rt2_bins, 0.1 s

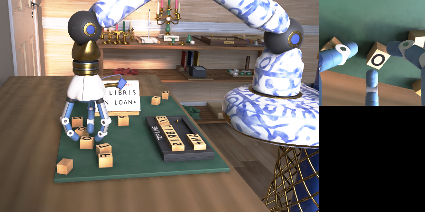R 629 140 43, -1 1 -100, 19 98 1, 43, tips 0 -29 147, 26 15 146, -26 15 147. Base. Camera 624 927 377, -20 -93 -32, -98 20 5

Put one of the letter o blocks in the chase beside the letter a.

0 128 128 127 128 128 128 209 128 127 128 129 128 128 127 129 128 128 128 128
